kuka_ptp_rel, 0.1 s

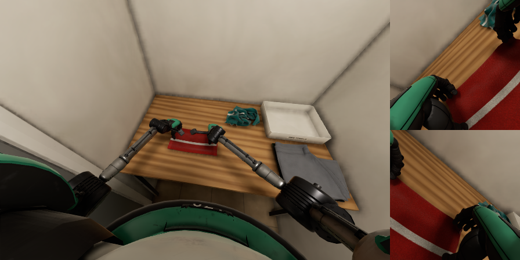R joints 31 10 -57 69 -3 -55 59, 543 -11 70, 5 1 -100, 100 1 5, 60, tips 15 9 124, 21 84 125, 4 84 125, -12 85 122, -28 87 110. L joints 16 22 -26 78 20 -44 9, 549 192 67, 5 0 -100, -98 21 -5, 59, tips 15 -10 125, 21 -84 126, 4 -84 126, -13 -84 121, -28 -87 110. Torso joints 456. Base. Head 9 52. Camera 103 11 709, 60 9 -80, 15 -99 0

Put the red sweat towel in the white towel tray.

R: PTP_REL {A1 -0.07, A2 0.01, A3 -0.02, A4 0.02, A5 -0.06, A6 0.01, A7 0.05}
R: GRIP(60.4)
L: GRIP(60.1)
